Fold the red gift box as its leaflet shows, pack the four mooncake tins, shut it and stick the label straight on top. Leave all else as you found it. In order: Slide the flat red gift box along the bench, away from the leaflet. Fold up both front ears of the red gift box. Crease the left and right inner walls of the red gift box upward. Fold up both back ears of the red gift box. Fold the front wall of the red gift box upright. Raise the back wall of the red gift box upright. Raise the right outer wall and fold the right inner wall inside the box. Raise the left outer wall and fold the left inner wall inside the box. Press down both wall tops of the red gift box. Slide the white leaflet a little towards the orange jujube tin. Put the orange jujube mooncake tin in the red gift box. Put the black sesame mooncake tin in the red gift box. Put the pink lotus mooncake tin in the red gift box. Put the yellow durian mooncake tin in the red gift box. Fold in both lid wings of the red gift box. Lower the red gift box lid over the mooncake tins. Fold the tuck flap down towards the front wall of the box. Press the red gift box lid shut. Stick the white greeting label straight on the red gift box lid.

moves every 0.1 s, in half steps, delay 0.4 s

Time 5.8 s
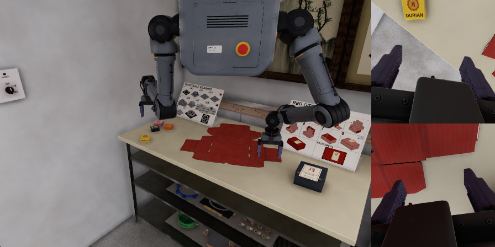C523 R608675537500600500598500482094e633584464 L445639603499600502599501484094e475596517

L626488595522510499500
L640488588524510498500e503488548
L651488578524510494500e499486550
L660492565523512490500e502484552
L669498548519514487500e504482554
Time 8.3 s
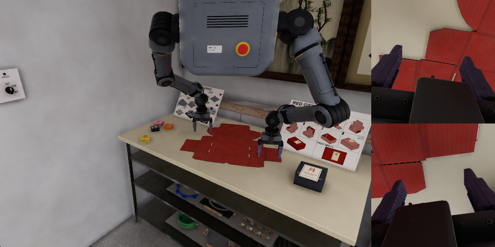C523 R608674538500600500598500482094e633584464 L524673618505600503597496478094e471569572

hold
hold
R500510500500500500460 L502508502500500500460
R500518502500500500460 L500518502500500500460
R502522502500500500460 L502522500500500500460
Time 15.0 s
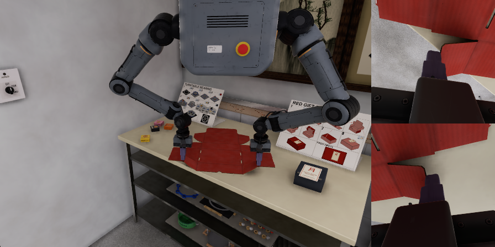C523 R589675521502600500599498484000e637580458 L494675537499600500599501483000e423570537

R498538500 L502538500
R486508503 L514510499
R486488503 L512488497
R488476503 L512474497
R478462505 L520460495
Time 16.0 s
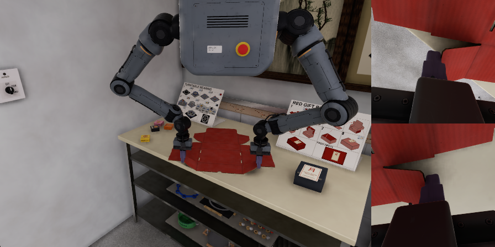C523 R589679521501600500599499484000e636581459 L494678537500600500599500484000e423571537

R451496507 L551494491
hold
R496500500 L500500500
hold
hold
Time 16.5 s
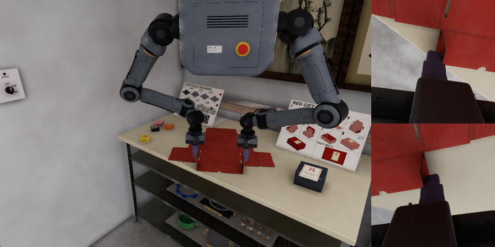C523 R572671524501600500599499484000e631584463 L511670534500600500599500483000e433579537

R474512504501500508500 L528512496499500492500
R447526508503500516500e475512508 L553526492497498484500e515504513
R447538508503500520500e475512508 L551538489497500480500
R461544507505500522500e478510503 L539544493497500478500
R474544504503500520500 L526544496497500480500
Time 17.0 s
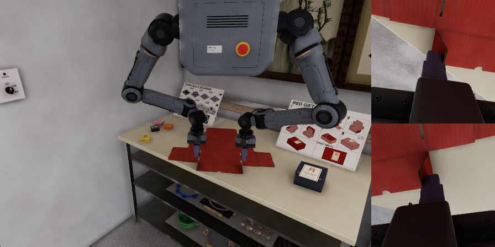C523 R571671524500600500599500484000e631585464 L512671534501600500599499483000e435580537

R480538501503500514500 L520538497497500484500
R490524501501500508500 L512522499
R498502502 L504500500
R500464500500500498500 L500462500500500502500
R502422500500500494500 L498422500502500504500
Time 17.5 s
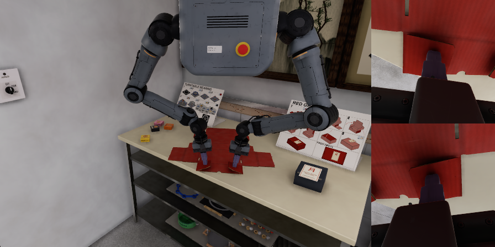C523 R560682526482598503597518484000e624588465 L523682532518598497597481484000e438581539

R506404500499500492500 L492406501502500506500e482484507
R516410503499500492500 L485410509501500510500e491490509
R543438515497500488500 L462438530503500514500e493490512
R574470525497500482500 L439470546503500518500
R590492530497500480500 L420492561503500520500
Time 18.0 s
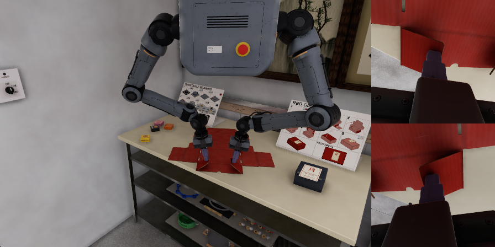C523 R559672526482598503597518484000e624587463 L524672532518598497597481484000e436580538

R598504533497500482500 L417506565503500518500
R600520531497500488500 L414522560501500512500
R596532529498500494500 L414534558500500506500
R595540524 L416540556e456458503
R598542527e512508523 L418542557
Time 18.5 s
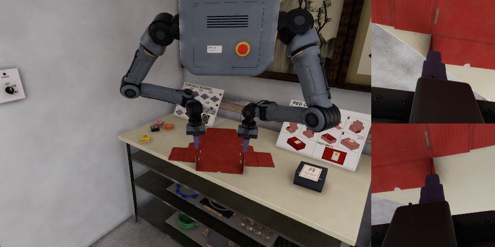C523 R573661531494600501599506484000e620586456 L512661541506600499598494484000e432576542

R598542529 L418542557502500500500
R596542529 L418542557
R594542526 L418542555
R591538524 L424540551
R557522516 L454524531
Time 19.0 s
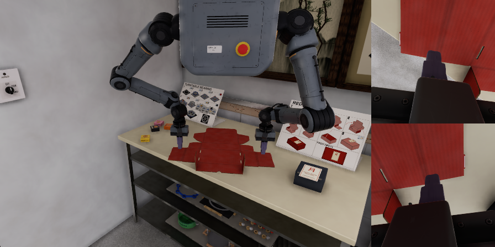C523 R603671540500600500599500484000e617587458 L486671559500600499599500484000e421566543

L485506509
L498500500
hold
R500500500
hold
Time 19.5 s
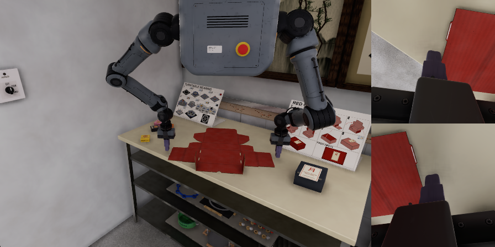C523 R624680546500600500599500484000e624589468 L469680571500600500599500484000e417562542

L502500498
hold
L502500498
hold
hold
hold
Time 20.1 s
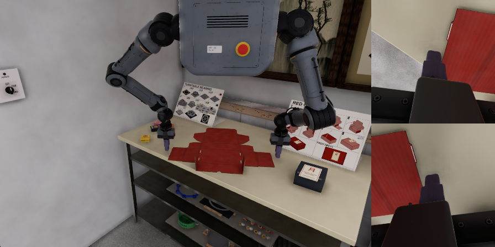C523 R623680545500600500599500484000e624589467 L469680571500600500599500484000e417562542

R494520502 L502520500
R490538503 L506538500
R492528503 L510530497
R492510503 L510512499
R488504503 L510502499
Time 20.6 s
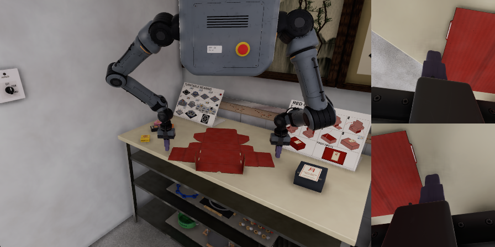C523 R623680545500600500599500484000e624589467 L469680571500600500599500484000e417562542

R486500503 L514498499
R486492501 L512490499
R492480501 L506480500e493488508
R488468501 L510468499
R486460503500500500500 L514460497500500500500
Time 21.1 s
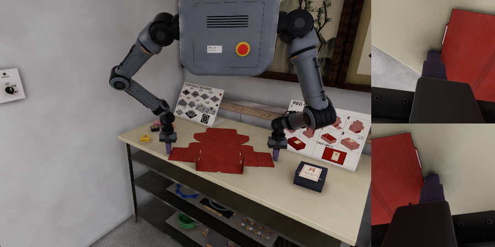C523 R620685546501600500599499484000e625589470 L472685570500600500599500484000e421566542

R480456505499500492500 L522454495501500508500
R472456504497498484500 L530454496501500516500
R466458506497498478500 L538458495503500522500
R463464508496500474500 L540464495504500526500
R460472505496500472500 L543472493504500526500
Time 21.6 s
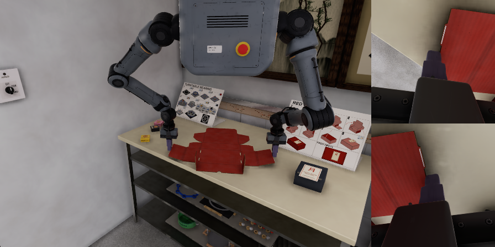C523 R619678546503600499599497484000e622589468 L473678570497600500599503484000e419563543

R459480507498500476500 L544480495504502524500e586538540
R457488507499498488500 L548488495505502512500e571514551
R453496507 L548498495e549494551
R449506507502500506500 L547506493500500494500e533490540
R455506507503500510500 L541506493499500490500e515492519
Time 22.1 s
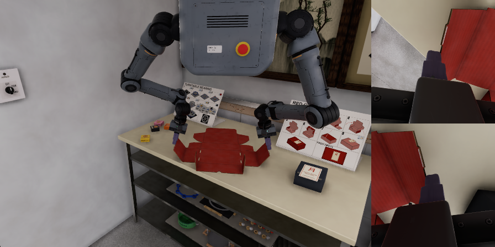C523 R610667548528596495595472484000e628588472 L481667568473596503595527485000e431570550

R467486508505500522500 L526490494495500480500
R487468507506500532500 L508472501494500470500
R527476514506500534500 L475476520494500466500
R562490528506500530500e367512477 L451490545494500468500e398444461
R558508554503500520500e410516534 L463504578497500478500
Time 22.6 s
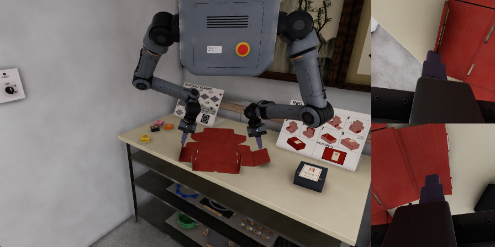C523 R599666550526596496595474485000e627590478 L493666567475597504595526485000e444571561

R535524583e483518579 L493518598
R521530602502500500500e532516592 L523530602
R508538593e542510587 L530540588
R484558565e541502571 L534560558502498500500
R471574544 L541592539
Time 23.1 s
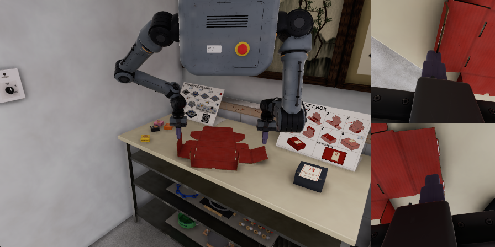C523 R606663556500600499599500484000e599593471 L487663575499600499599501484000e424560555

R513476483 L504500496500500500510
L502500494500500500505
L502504494500500500500
hold
hold
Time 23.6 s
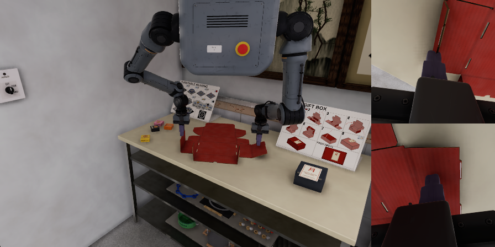C523 R605677577500600499599500485000e608595492 L491667592500600499598500482000e433562561

hold
hold
L498500498
L500490496
L502480496
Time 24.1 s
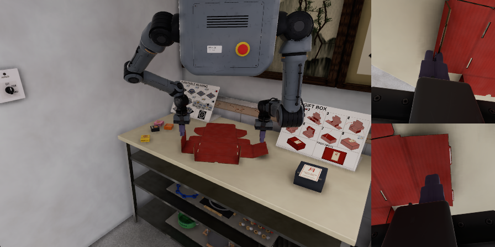C523 R609670573500600500599500484000e605596487 L492667592501600499598499482000e433562561

L504474498
L504472500
L506472498
L506476498
L504486498
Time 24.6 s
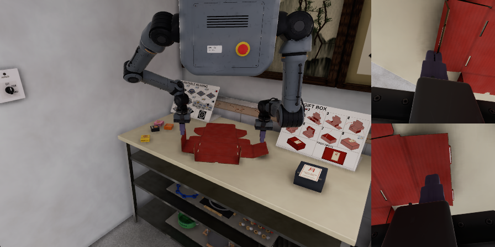C523 R609670573500600500599500484000e605596487 L492664591500600499598499482000e433562561

hold
hold
hold
hold
hold
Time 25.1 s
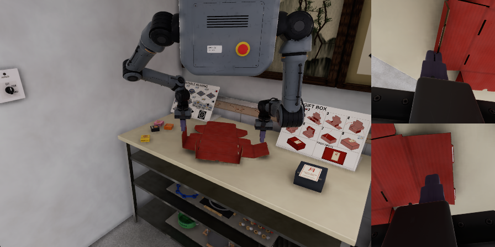C523 R609670573500600500599500484000e605596487 L493658591500600499598499482000e432560562

L498500500
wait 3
R491484487 L503516490
R482468475 L505530478
R478464466498502500500 L508534466
R478464470 L508528466
R476464472500502500500 L508516464
R476466470 L511508459
R478466468 L511506455500500500500
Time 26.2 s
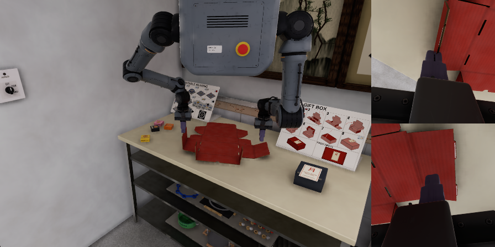C523 R607666570500600500599500484000e603596483 L494661589500600499598499482000e432562561

R480466475 L511504455e497504492
R487480485 L511502455
R496494496 L511502455
R500500500500502500500 L513504455
R500500500 L511504459
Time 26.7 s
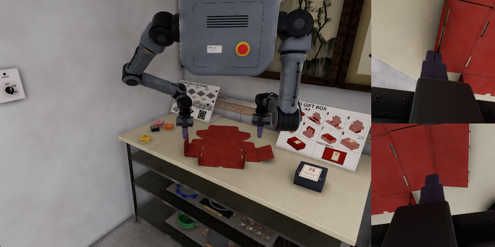C523 R601656562500600500598500483000e596594474 L497666578500600499598499483000e432565557

L506502474
hold
L500500500
hold
hold
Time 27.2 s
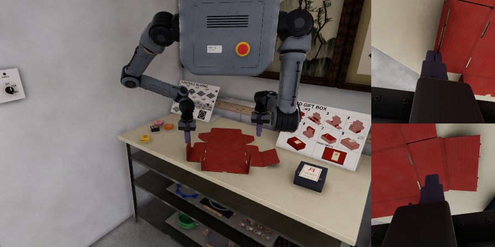C523 R599654560500600500598500482000e594594472 L500666566501600499599499483000e431567554

R496500506
R483498519504500502500
R466498536512502505500
R446496551516502507500
R430494563519502511500
R411490572523504516500e520504533
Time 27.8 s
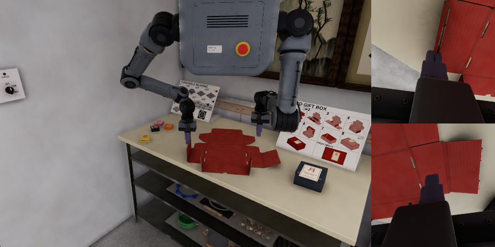C523 R598654560500600500598500482000e594594473 L500666565501600499598499483000e431567554

R393488569525504518500e530504538
R381488564525502522500e531504540
R372490552522502526500e531504544
R367492537518502527500e533500544
R371498517514502529500e535498544
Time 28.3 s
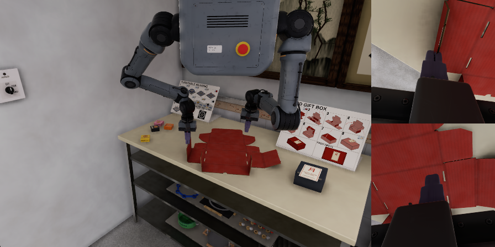C523 R582652575492598516597511480000e598595479 L500666565501600499598499483000e431567554

R376504498510500531500e539496545
R389514480506500530500e541494545
R406524466500498530500e541490543
R425532451494498528500e539488541
R446538444490498523500e538488537
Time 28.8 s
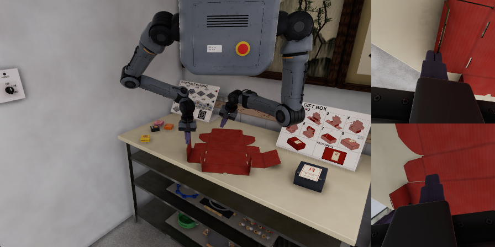C523 R547650587471590534591536482000e607595492 L500666565501600499598499482000e431567554

R464542443489498519500e534488532
R480542445487500517500e532486530
R491538449485500513500e528486526
R499534456487500509500e523490522
R502526466489500507500e517492515
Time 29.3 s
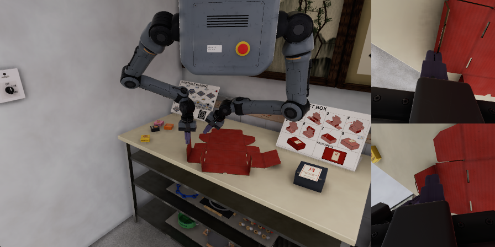C523 R524657578449580532580558482000e618593503 L500666565501600499598499482000e431567554

R506520476494500506500e511494509
R503510488e506496506
Re502498504
R500500500498498500500
hold
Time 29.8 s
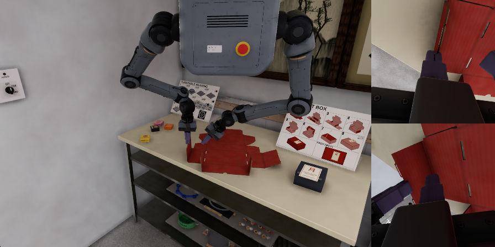C523 R521667565441577523573564475000e624590510 L500666565501600499598499482000e431567554

R500500502500500500500
R494504500 L498502500500500498500
R478518499 L492504501497500490500
R462532501502500502500 L488504501495500482500
R454536501502500504500 L484506501495500478500
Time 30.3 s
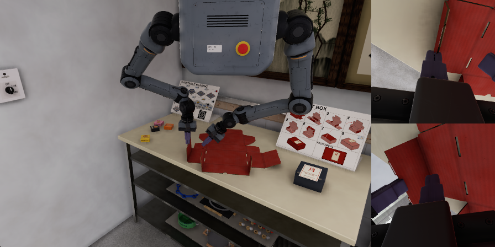C523 R522668564439577521572564474000e625589511 L500666565501600499598499482000e431567554

R456538501 L486504501497500480500
R458538499502500502500
R462532501
R480522501500502502500 L502500500500500500500
R492514501
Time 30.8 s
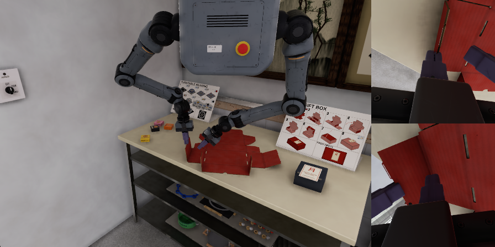C523 R514674564438576522571566475000e617591512 L498667565513599497598487482000e424563550

R498512500500500500500
R498510502
R498510502
R498510500
hold
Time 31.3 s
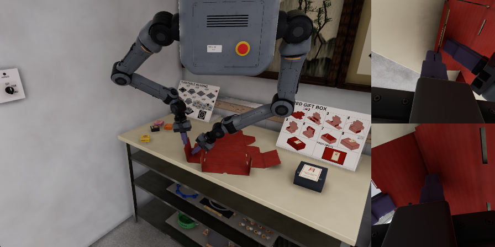C523 R507682564437574523570567474000e607592513 L497667565517598496597482483000e422562549

hold
R498510500 L498500500492502499500
R498512500 L498498500486502501500
R500516500 L498496498480502505500
L498496496476504504500
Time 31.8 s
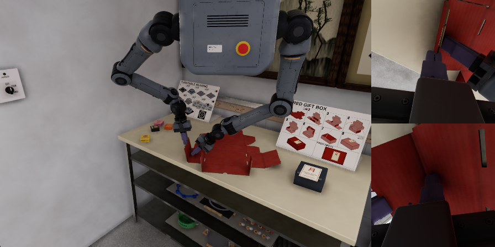C523 R506683564437574523570567475000e605592513 L497667565517598496597482483000e422562549

L496494496476504504500
L494492496478504505500
L496492496488502503500
L496492494500498500500
R504520498 L496490494506496498500
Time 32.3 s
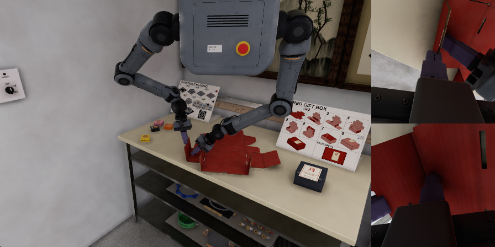C523 R506683564436573523569568475000e605593513 L497667566516598487597482482000e424562552

L496488498510496499500
L500488504514498497500
L502488506516496495500
L501488508520496495500
L501488508524496496500
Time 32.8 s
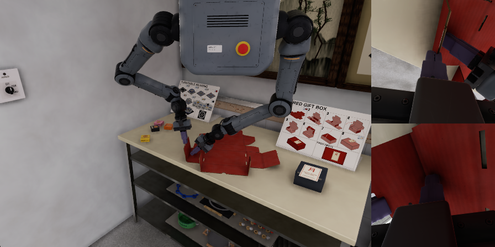C523 R505683564436573523569568475000e604593513 L496666565515598486597482483000e424562552

L501486508526494494500
L501486508524494494500
L499486510518496495500
L501488510
hold
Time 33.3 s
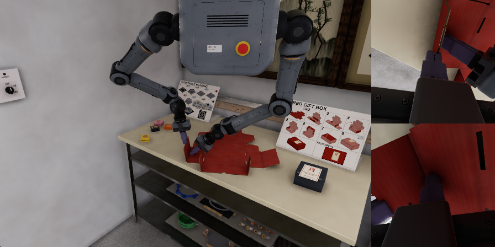C523 R505683564435573523568569476000e605592513 L496666564517599498597483482000e420561547

hold
hold
hold
L502488506504498498500
R510526497 L500486506500500498500
